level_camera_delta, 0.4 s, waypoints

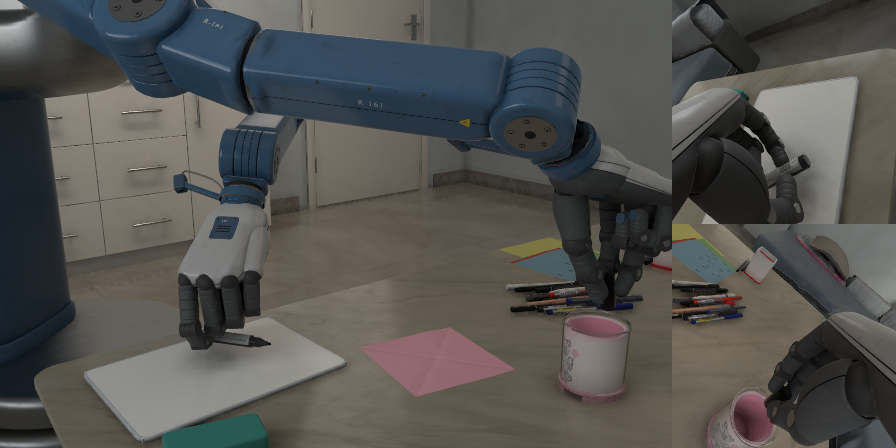R 317 280 743, 15 99 4, 80 -15 58, 7, tips 22 55 175, 34 85 177, 9 82 177, -14 61 80, -31 59 73. L -177 398 847, 0 100 0, 21 0 98, 1, tips 25 -50 154, 28 -81 156, 9 -64 89, -14 -61 79, -31 -59 72. Camera 898, -1 26 97, 100 2 0

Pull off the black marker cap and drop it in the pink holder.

R493508500501499500494t500512496i499493498m499493497r500500499l501499500 L500505499500499500501t502490496i500511495m500500500r500500499l501500500
